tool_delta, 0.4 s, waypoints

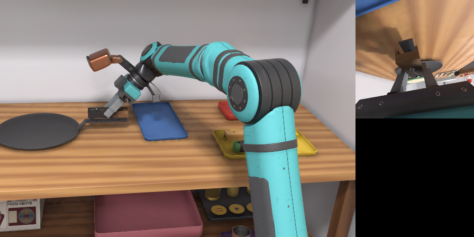R -187 567 1272, -66 74 -13, 19 0 -98, 33. Camera 636, 2 42 91, 100 -6 0

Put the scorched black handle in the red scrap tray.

R594469375505500506467
